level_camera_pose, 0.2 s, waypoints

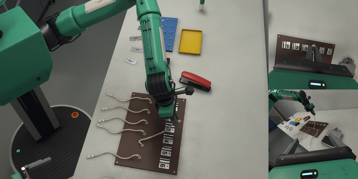R -310 933 357, 77 33 55, 53 17 -83, 110. L 93 1025 605, 30 95 -12, -19 -6 -98, 9. Camera 1162, -5 80 59, 100 6 0
R422733339577533555553517417110 L523756401530595488481494402009

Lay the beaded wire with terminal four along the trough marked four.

L524757401530595488481494402000
